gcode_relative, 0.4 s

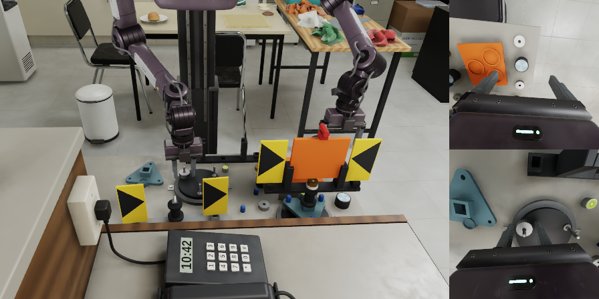R 309 -46 39, 0 0 -100, -13 99 0, 44. L 265 452 113, 0 0 -100, 0 100 0, 110. Base. Camera 1193 -2 764, -81 7 -58, 7 100 3

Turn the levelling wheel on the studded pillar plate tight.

T1 G91 G1 X0.0 Y0.5 Z0.8 A0.1 B-0.1 C47.2 S43.5
